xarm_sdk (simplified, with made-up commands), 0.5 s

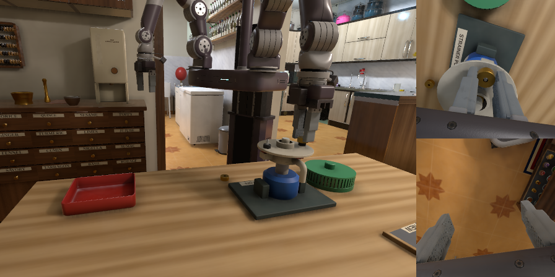R 321 -260 226, 0 0 -100, 0 100 0, 94. L 316 489 165, 0 0 -100, 35 94 0, 24. Base. Camera 873 717 305, -68 -68 -27, -72 70 3
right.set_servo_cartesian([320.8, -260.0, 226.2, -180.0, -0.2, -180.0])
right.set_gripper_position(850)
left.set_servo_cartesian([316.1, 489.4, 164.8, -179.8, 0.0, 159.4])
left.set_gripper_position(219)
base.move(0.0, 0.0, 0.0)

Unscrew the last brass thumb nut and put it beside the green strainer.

right.set_servo_cartesian([320.9, -259.9, 226.1, -180.1, -0.2, -180.0])
left.set_servo_cartesian([316.3, 489.5, 164.7, -179.8, -0.1, 222.9])
left.set_gripper_position(1)
